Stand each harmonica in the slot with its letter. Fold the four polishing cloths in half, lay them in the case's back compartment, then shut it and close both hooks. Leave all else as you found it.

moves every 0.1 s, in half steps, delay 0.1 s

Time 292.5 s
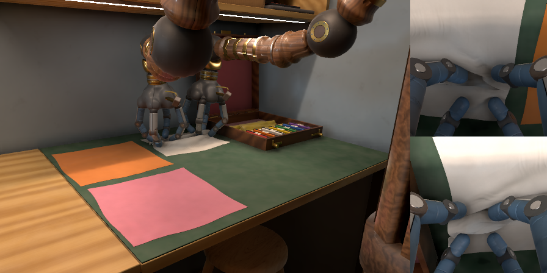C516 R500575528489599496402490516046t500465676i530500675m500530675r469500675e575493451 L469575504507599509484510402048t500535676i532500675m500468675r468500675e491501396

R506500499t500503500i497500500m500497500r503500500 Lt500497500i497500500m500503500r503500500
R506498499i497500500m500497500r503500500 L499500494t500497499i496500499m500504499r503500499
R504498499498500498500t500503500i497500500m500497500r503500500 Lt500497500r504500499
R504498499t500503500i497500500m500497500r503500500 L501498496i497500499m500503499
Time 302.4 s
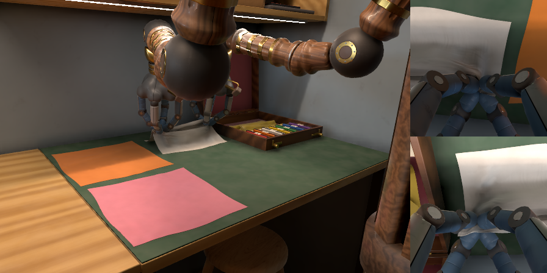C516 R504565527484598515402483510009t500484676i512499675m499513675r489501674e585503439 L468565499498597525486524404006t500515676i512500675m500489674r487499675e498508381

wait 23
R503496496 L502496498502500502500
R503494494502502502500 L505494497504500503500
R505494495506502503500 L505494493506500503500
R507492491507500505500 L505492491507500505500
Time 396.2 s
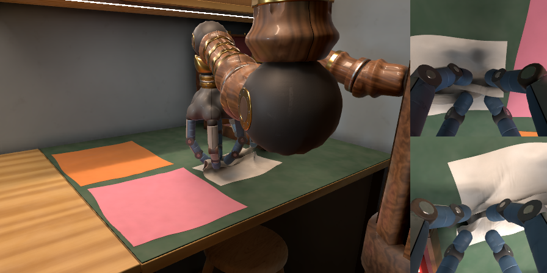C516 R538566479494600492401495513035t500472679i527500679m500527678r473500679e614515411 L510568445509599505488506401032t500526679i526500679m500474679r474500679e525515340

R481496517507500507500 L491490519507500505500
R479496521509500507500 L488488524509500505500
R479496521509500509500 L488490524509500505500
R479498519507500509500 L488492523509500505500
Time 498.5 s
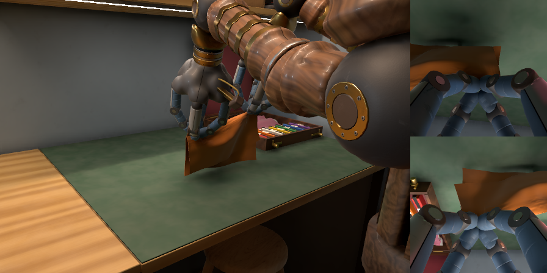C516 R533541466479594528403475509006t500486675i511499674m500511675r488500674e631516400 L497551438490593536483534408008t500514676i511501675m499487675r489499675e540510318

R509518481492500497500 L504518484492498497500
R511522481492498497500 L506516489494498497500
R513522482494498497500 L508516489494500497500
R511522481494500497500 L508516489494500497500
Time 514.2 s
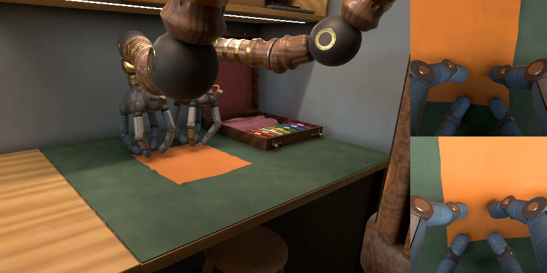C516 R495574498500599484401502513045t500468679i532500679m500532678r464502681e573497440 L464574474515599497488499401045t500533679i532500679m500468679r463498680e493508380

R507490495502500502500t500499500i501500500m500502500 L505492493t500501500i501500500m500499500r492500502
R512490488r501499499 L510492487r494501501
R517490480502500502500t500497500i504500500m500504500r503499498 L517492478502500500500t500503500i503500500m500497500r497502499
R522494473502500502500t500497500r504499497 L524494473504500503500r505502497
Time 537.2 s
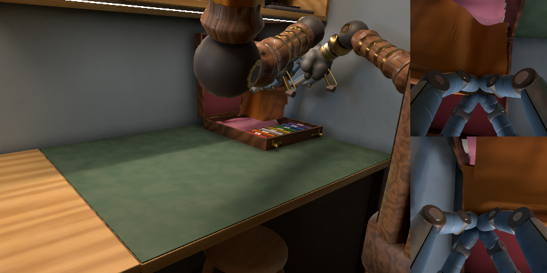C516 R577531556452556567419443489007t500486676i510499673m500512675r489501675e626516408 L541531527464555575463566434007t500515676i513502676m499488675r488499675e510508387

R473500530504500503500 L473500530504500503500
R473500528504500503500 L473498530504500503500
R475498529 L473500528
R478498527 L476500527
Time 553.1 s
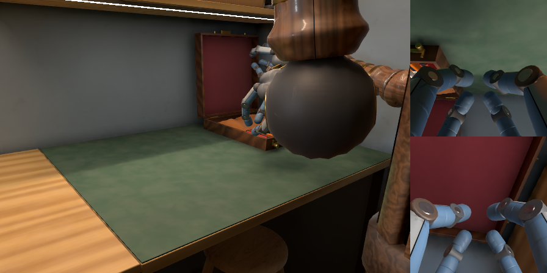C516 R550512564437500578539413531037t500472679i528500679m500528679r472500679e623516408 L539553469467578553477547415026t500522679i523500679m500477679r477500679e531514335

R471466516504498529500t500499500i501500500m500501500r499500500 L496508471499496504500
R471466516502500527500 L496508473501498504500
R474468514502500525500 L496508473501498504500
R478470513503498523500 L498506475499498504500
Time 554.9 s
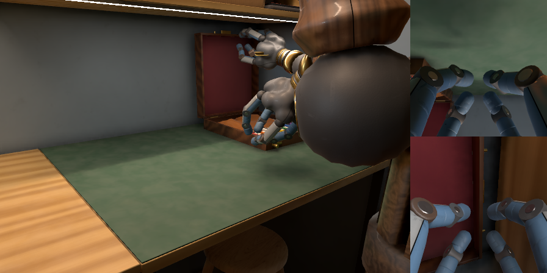C516 R539498572440474576567432529039t500471679i529500679m500529679r471500679e612514419 L537556459460576551477546414026t500522679i523500679m500477679r477500679e535512324

R493494505i499500500m500499500
R493494505
R493492505
R493492505
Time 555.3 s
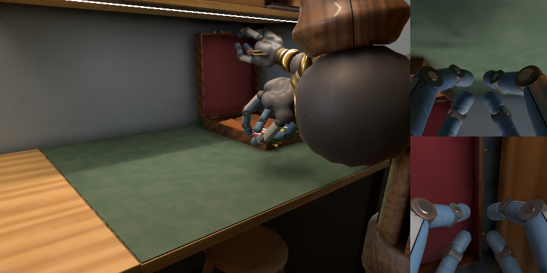C516 R538498574440474576567432529039t500471679i529500679m500529679r471500679e611514421 L537556459460576551477546414026t500522679i523500679m500477679r477500679e535512324

R493494505
R493494505t500501500r501500500
R493492505e485496508
R493492505
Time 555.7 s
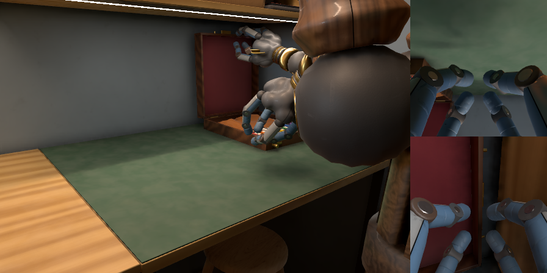C516 R536497576440474576567432529038t500471679i528500679m500529679r471500679e609513423 L537556459460576551477546414026t500522679i523500679m500477679r477500679e535512324

R491494505
R493496505
R493494505
R493492505
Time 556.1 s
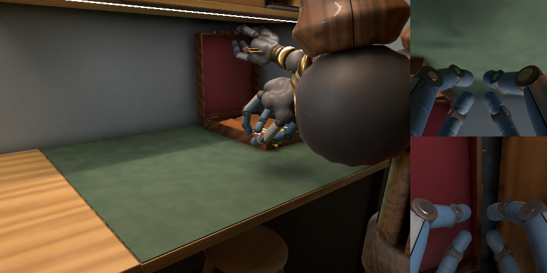C516 R535496578440474576567432529037t500472679i528500679m500529679r472500679e607512424 L537556459460576551477546414026t500522679i523500679m500477679r477500679e535512324

R493492505
R493494505
R493494505
R493496505
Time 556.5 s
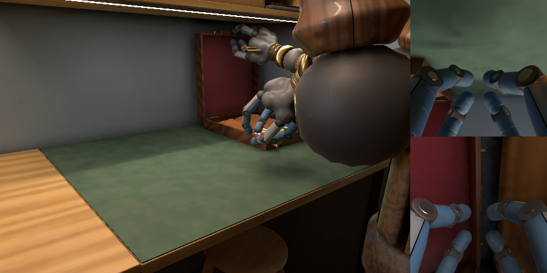C516 R533495580440474576567432529037t500472679i528500679m500529679r472500679e605512426 L537556459460576551477546414026t500522679i523500679m500477679r477500679e535512324

R493496505
R493496505
R493496505
R493496507
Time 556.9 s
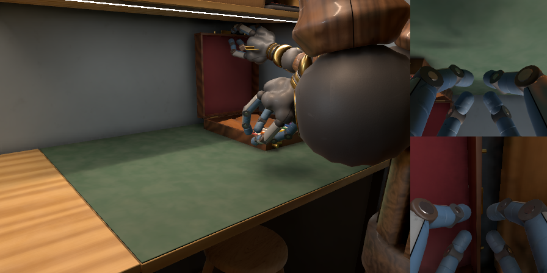C516 R532494581440474576567432529037t500472679i528500679m500529679r472500679e604511428 L537556459460576551477546414026t500522679i523500679m500477679r477500679e535512324

R493496507
R493498505
R491498505
R491496505
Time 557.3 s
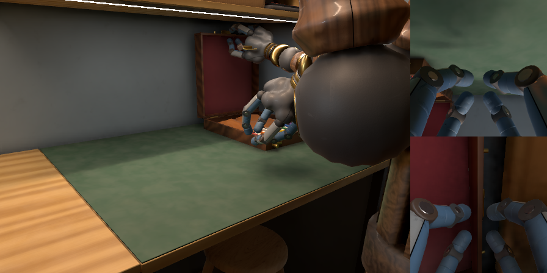C516 R530494584440474576567432529037t500472679i528500679m500529679r472500679e602510430 L537556459460576551477546414026t500522679i523500679m500477679r477500679e535512324

R493496505
R495498503
R496498501
hold
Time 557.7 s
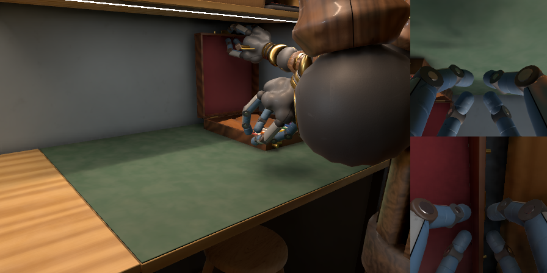C516 R529494585440474576567432529037t500472679i528500679m500529679r472500679e600509431 L537556459460576551477546414026t500522679i523500679m500477679r477500679e535512324

hold
Rt500501500i499500500r501500500
Rt500501499i498500499m500499499r502500499
Rt500505498i493500497m500494497r506500497
Rt500502500i497500500m500497500r503500500
Rt500501499i498500499m500498499r502500499
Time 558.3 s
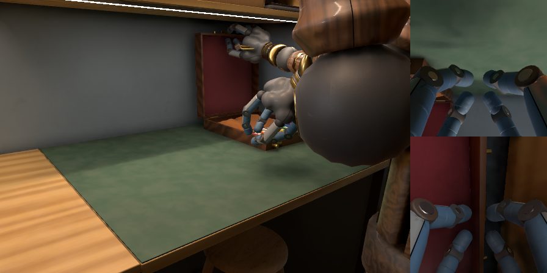C516 R529494585440474576567432529034t500474678i526500678m500527678r474500678e600509432 L537556459460576551477546414026t500522679i523500679m500477679r477500679e535512324

Rt500504498i494500497m500494497r506500497
Rt500500501i500499500m500501500r499500500
Rt500502500i497500500m500498500r503500500
Rt500504498i493500497m500494498r506500498
Rt500508496i488500494m500488495r512500495
hold
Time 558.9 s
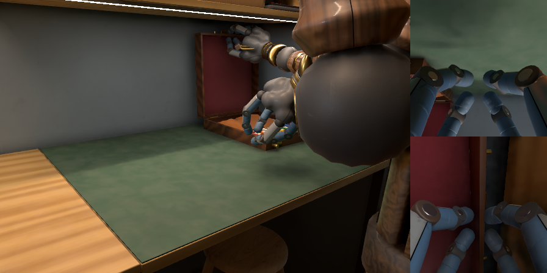C516 R529494585440474576567432529024t500478677i521500677m500522676r480500676e600509432 L537556459460576551477546414026t500522679i523500679m500477679r477500679e535512324

hold
hold
Ri491499495
hold
Rr505503497
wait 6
Rr505504497
hold
Rm498493496
hold
hold
R503498492
R508496487
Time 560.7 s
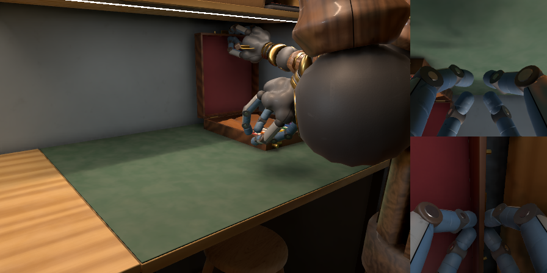C516 R529494586440475576567432529016t500483675i519501676m501519675r483498675e600509432 L537556459460576551477546414026t500522679i523500679m500477679r477500679e535512324

R513496482502500502500
R516496478r505504497
R518496474504500501500i492498496
R523498471504500501500
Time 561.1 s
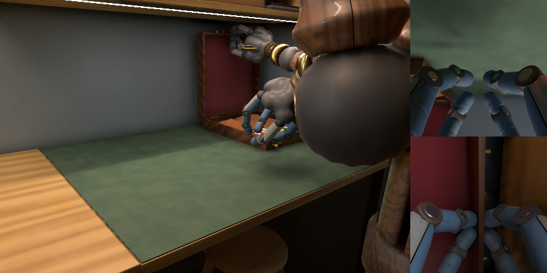C516 R531493582441474576567432529016t500483675i518501675m501519675r484499675e603511429 L537556459460576551477546414026t500522679i523500679m500477679r477500679e535512324

R523498469504500503500
R523500467
R523500467m499493497
R525502469
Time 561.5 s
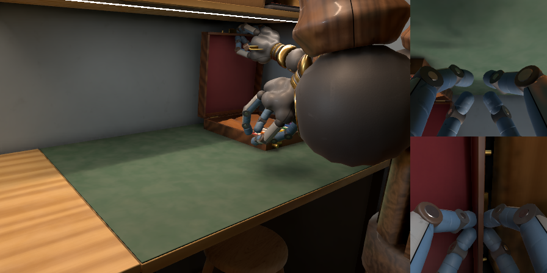C516 R536493576441472576568432528016t500483675i518501675m500518675r484499674e608513423 L537556459460576551477546414026t500522679i523500679m500477679r477500679e535512324

R523502469500498500500r505503498
R523504469
R525504469498500498500
R525504469498500498500r504502498
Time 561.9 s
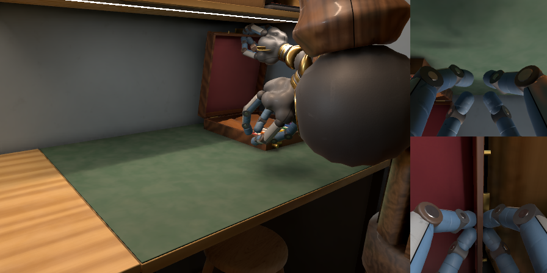C516 R541494570440472575568432529015t500483675i517501675m501518675r484500675e614514417 L537556459460576551477546414026t500522679i523500679m500477679r477500679e535512324

R523506469498498498500
R523508469496498497500m499495497
R523508471496498497500i494498497
R523508471497498495500t500502499r504501497
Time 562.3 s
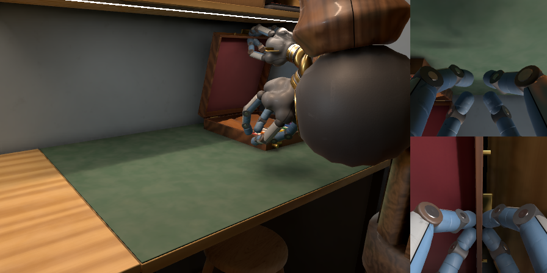C516 R546495563439475575566432531014t500483675i517501675m501517675r484500675e621515411 L537556459460576551477546414026t500522679i523500679m500477679r477500679e535512324

R523510471495498495500
R523510471495498495500r505501497
R523512471495498495500
R523512471493498493500m498496498
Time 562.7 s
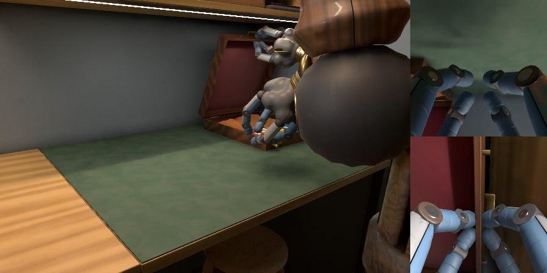C516 R551497557437480575563431534014t500483675i517500675m501517674r484499675e627516405 L537556459460576551477546414026t500522679i523500679m500477679r477500679e535512324

R520512473491498493500
R518512476491498493500
R515512480493498493500i493499497m498495498r506501497
R511510483495498495500
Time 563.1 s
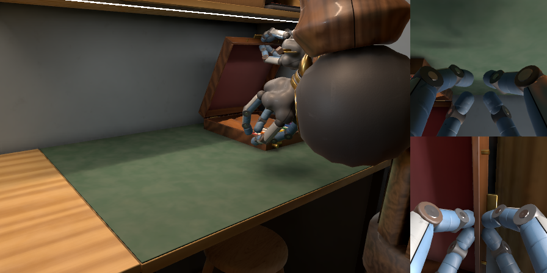C516 R555500552435487575559430539016t500482676i517502675m502517674r484498675e633515400 L537556459460576551477546414026t500522679i523500679m500477679r477500679e535512324

R506506489
R503504494496500497500
hold
hold
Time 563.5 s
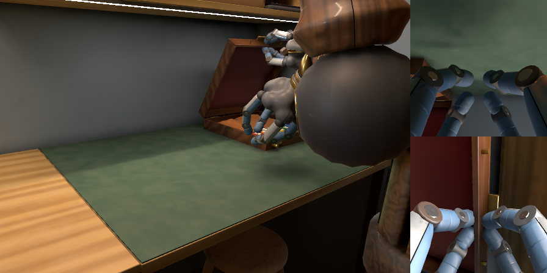C516 R557501550435491575558430541016t500481676i517504675m504517674r484498675e636515398 L537556459460576551477546414026t500522679i523500679m500477679r477500679e535512324

hold
R501498496
R501496494
R501496492
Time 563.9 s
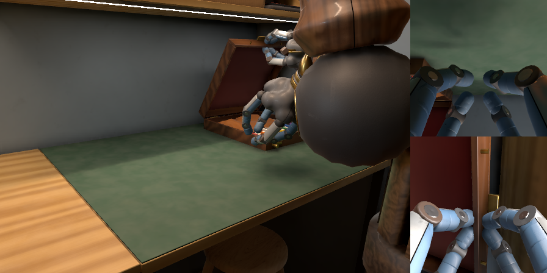C516 R557501549435491575558430542016t500481676i516503675m504516674r484497675e636515398 L537556459460576551477546414026t500522679i523500679m500477679r477500679e535512324

R503498492498498498500
R504498488496498497500
R504500486495500495500
R506502485495498495500i495497497m497497498r506504496
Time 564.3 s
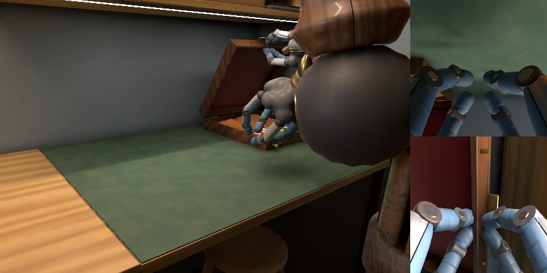C516 R558502548434493575556429543017t500480677i516503675m504516674r483497676e637515397 L537556459460576551477546414026t500522679i523500679m500477679r477500679e535512324

R509506481495498495500t500503498i497498498m497498499r504503497
R512508476491498493500t500502499i499499499m499499500r502501499
R512512472489496492500t500500499i500500501m500500501r500501500
R512512472489496492500t500500499i501500500m500502500r499501499
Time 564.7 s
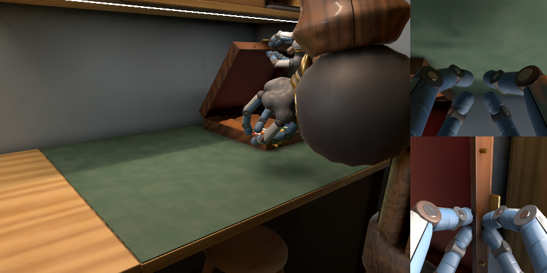C516 R561504545433500575553429547019t500478678i517504675m504517674r482496676e640514394 L537556459460576551477546414026t500522679i523500679m500477679r477500679e535512324

R512514472489496490500t500502499i500499500m499500500r501501499
R513514470489498490500t500502499i501499500m499500500r501501499e523496485
R513514470491498493500t500500498i503498500m498502500r500501499e523494483
R513516470491498493500t500500498i504498500m498503500r499501498
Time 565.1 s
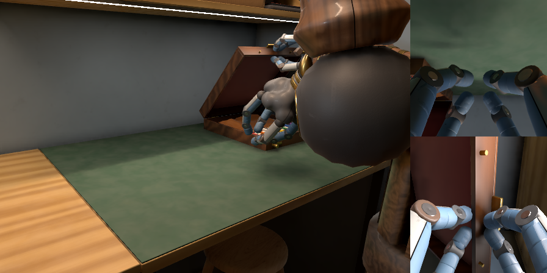C516 R564508540433509573547429553024t500476678i518505675m505520675r479496677e644513390 L537557459460576551477546414026t500522679i523500679m500477679r477500679e535512324

R514516474491498491500t500500498i502499500m498501499r500501498
R514518476489500490500t500498500i502500500r498501499
R514518476491500493500
R514520476493500493500r499501500
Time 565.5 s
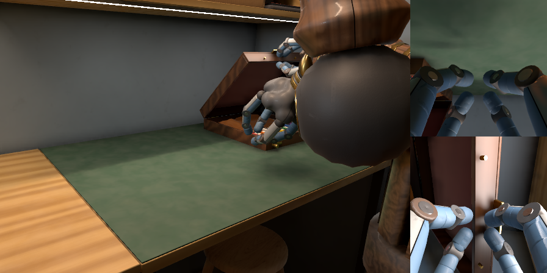C516 R567512534433519572543431558026t500475676i521503675m503521674r478496675e647512386 L537556459460576551477546414026t500522679i523500679m500477679r477500679e535512324

R514520476493500493500m500500501r500500501
R512518476493500493500
R512520476493500493500t500496502i507497503m497509504r494503503
R514520478493498493500i507497504m497510505r494503503
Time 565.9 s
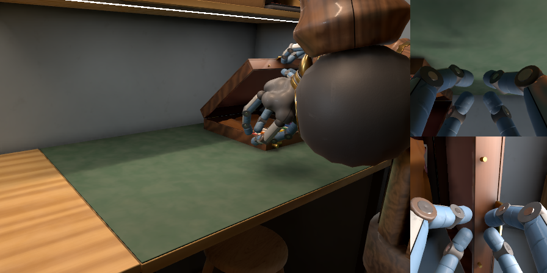C516 R571518529434526571539432562027t500474677i522503675m503521675r477497676e650511382 L537556459460576551477546414026t500522679i523500679m500477679r477500679e535512324

R512520477493498495500t500498502m497508504
R511522479495500495500t500501500i499499500m498500501r503501500
R511524479495500495500t500506497i492499496m499492497r509500496
R509524481495500495500t500509496i487500494m499487495r514500494
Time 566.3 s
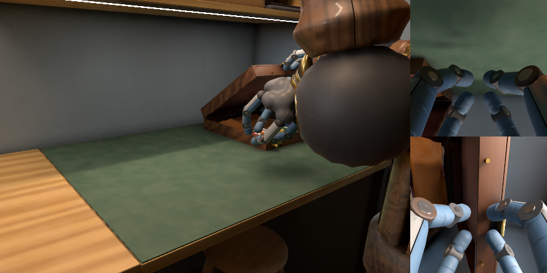C516 R574523524435532569536433565035t500472678i527500678m500526678r474500678e653509378 L537556459460576551477546414026t500522679i523500679m500477679r477500679e535512324

R509524481497500495500t500505498i492500497m500492497r508500497
R509524481497500495500t500504498i494500497m500494497r506500497
R509522481496500497500t500500501i499500500m501500500r501500500
R509524483496500497500t500503499i497500499m500497499r504501498
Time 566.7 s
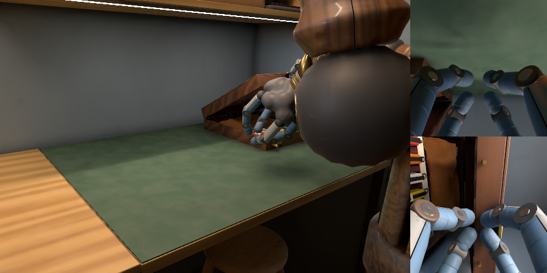C516 R576529521436536568534434567016t500479675i516500673m500515673r484500674e655508375 L537556459460576551477546414026t500522679i523500679m500477679r477500679e535512324

R511526483497500495500t500500501i500500501m500501501r500500501
R508526485t500503499i497500499m500498499r503500499
R506526485t500500501i500500501m500501502r500500501
R506528485498500500500t500503499i497500499m500498500r503500499
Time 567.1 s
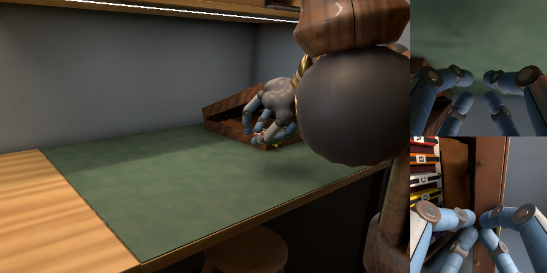C516 R579535518437539568533435568013t500481675i515500673m499513673r486500673e657506372 L537556459460576551477546414026t500522679i523500679m500477679r477500679e535512324

R506528487t500500501i500500501m501500501r500500501
R506528487498498498500t500503499i497500499m501497499r504500499
R506528489t500501500i500500501m501500501r501500500
R506528489t500503499i496500499m500497499r504500498
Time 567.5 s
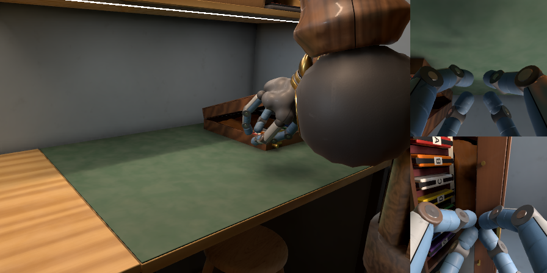C516 R581542515437540567532435569009t500483675i513500674m500512673r487499674e660505371 L537556459460576551477546414026t500522679i523500679m500477679r477500679e535512324

R504530488t500500501i499500500m500500501r501501500
R503530490t500502499i496500498m500497499r504501498
R503530490t500500501i499500500m501500501r502501500e514496502
R503530492t500503499i496501498m501497499r505501498e516496504 L498500498
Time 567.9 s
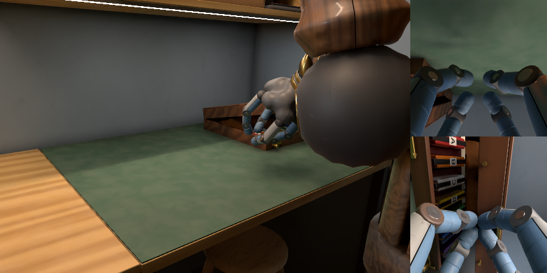C516 R582549513437540567532435569007t500485675i512499674m499511673r488499674e663504370 L537556459460576551477546414026t500522679i523500679m500477679r477500679e535512324

R503532492t500500501i499501500m501500500r502501499e513496506
R503530494t500503499i495501498m500496498r505501498e509498505
R501528494i494501498m500495498r506501497e507498507
R501524496t500504498i494501497m500495498e507498507
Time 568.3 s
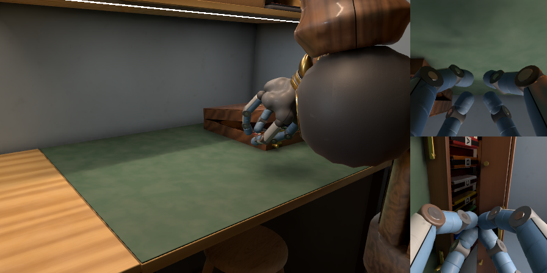C516 R583556512437540567532435569005t500486675i512499674m500510673r489499674e666503371 L537557459460576551477546414026t500522679i523500679m500477679r477500679e535512324

R501522496t500498501i502501501m501502502r499501501e507500507
R500520498t500497502i504501502m501505503r497501502e507500507
R498518500t500495503i507501504m500508504r493501504e505500509
R498516500t500500501i500501500m500502501r500501500e503500509
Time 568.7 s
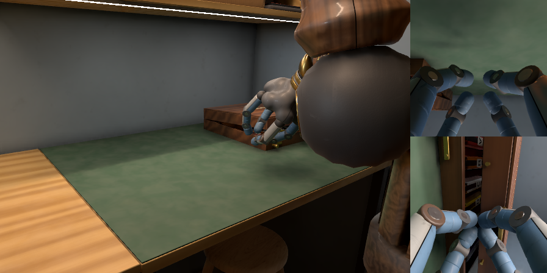C516 R584561511437540567532435569008t500484677i514499676m500511675r487499676e668502373 L537556459460576551477546414026t500522679i523500679m500477679r477500679e535512324

R498514500t500505497i493500496m500496498r507501496e503502509
R498514502t500509495i488500494m500492496r512501493e503502509
R498512500e501502508
R496510499t500501499i496501498m501498499r505501497e501502506
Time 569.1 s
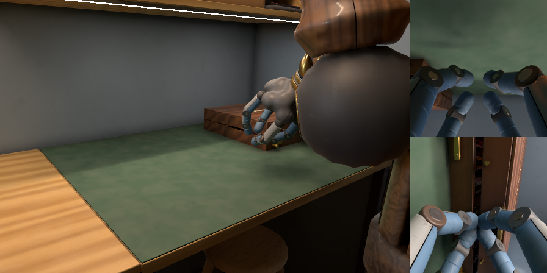C516 R584565511437540567532435569002t500487675i511499675m499508674r487499675e669502374 L537557459460576551477546414026t500522679i523500679m500477679r477500679e535512324

R496512499t500496502i503501502m501505503r498501501e501502508
R496512499m502506503e503502509
R496510501e503502509
R496510501t500503499i496501498m502500500r505501498e501502508
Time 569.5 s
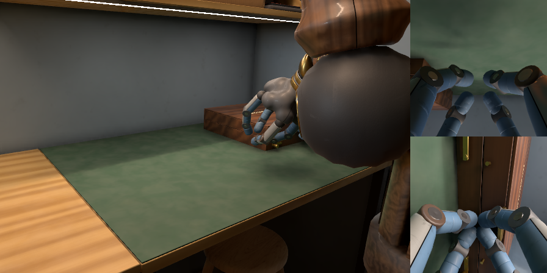C516 R584568510437540567532435569007t500484677i514499677m499510675r485499677e670502376 L537556459460576551477546414026t500522679i523500679m500477679r477500679e535512324

R496510501t500507496i490501494m501494496r510501494e498502510
R494508501i490500494r510500495e497502508
R496502501t500504498e497502504
Rt500498501i500501500m500503501r500501500e498502502
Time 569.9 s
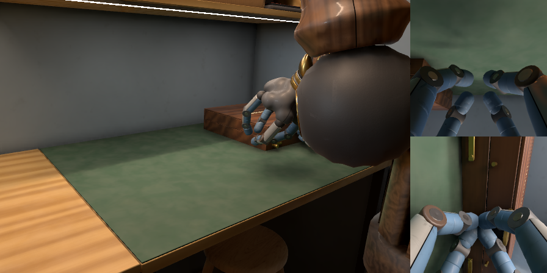C516 R584570511437540567532435569002t500487675i512499675m500509674r488499675e671502377 L537557459460576551477546414026t500522679i523500679m500477679r477500679e535512324

Rt500497502i503501501m500506503r497501501
Rt500497502
Lt500493499i501499502m500499502r499499502
Rm501502502 Lt500475495i504498506m499496506r500498504
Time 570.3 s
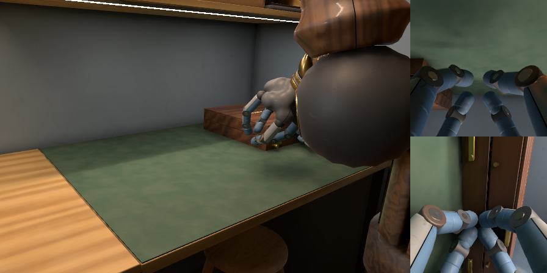C516 R584570511437540567532435569008t500484677i514500676m499512675r485499676e671502377 L537557459460576551477546414025t500522679i523500679m500477679r477500679e535512324

Lt500462488i506496508m499494508r494497508
Ri499500500r501500500 Lt500460483i507496508m499493508r495497507
Li506497505m499494505r497498504
Li501499502m500499502r502499501
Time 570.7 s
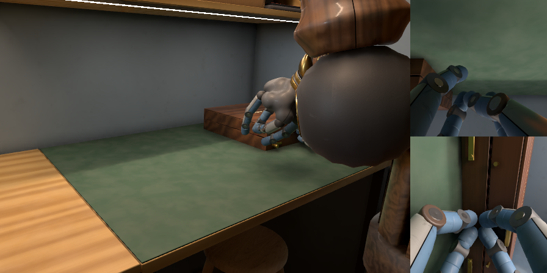C516 R584570511437540567532435569009t500484677i514500676m499513676r486500676e671502377 L537557459460576551477546414000t500480666i532496689m499468689r471497688e535512324

Rm501501500 Lr498500501
Lt500501501i494501495m500512494r500501498
Lt500504503i492502483m500508482r503502483
Lt500517511i495504460m501504460r500503460
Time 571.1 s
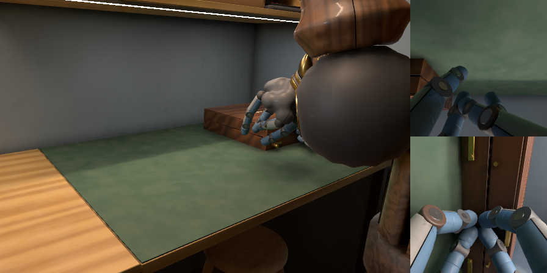C516 R584570511437540567532435569009t500484677i514500676m499512676r486499676e671502377 L537557459460576551477546414000t500476664i527496687m499471688r472497687e535512324

Lt500522514i507504450m501494450r495502451
Lt500519513i514503463m501503458r488501466
Lt500512507m500498479r490501483
Lt500507503i506500494m500495496r495501494
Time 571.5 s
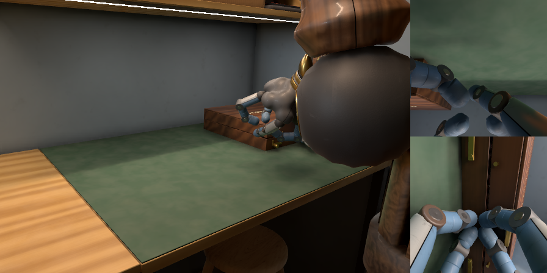C516 R584570511437540567532435569009t500484677i514500676m499512676r486499676e671502377 L537557459460576551477546414005t500494676i530500635m500470637r470500636e535512324

Li503500498m500496496r497500497
Rt500502499i498500499m501499500r503501499 Lt500503502
Rt500505497i492500496m501493497r508501496
R501498496t500507496i490500494m501491495r511500494
